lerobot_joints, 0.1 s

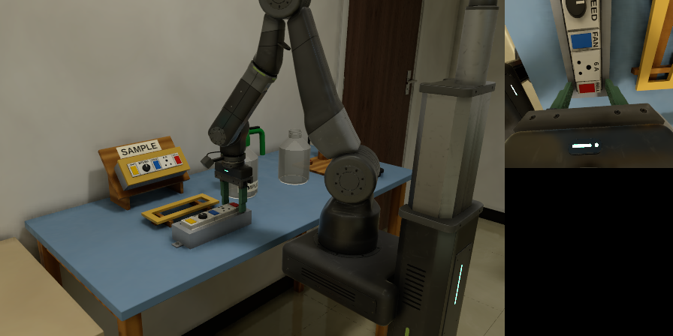R joints -26 31 116 0 34 115, 387 90 59, -1 0 -100, 100 1 -1, 62. Torso joints 435. Base. Camera -470 839 548, 68 -66 -32, -69 -72 1
{"j1.pos": -26.2, "j2.pos": 30.8, "j3.pos": 115.7, "j4.pos": 0.4, "j5.pos": 33.7, "j6.pos": 115.3, "grip.pos": 56, "t1.pos": 435.4, "forward.pos": 0.0, "left.pos": 0.0, "turn_left.pos": 0.0}

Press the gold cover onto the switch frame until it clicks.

{"j1.pos": -26.3, "j2.pos": 28.6, "j3.pos": 113.5, "j4.pos": 0.3, "j5.pos": 38.1, "j6.pos": 115.5, "grip.pos": 56, "t1.pos": 435.5, "forward.pos": 0.0, "left.pos": 0.0, "turn_left.pos": 0.0}
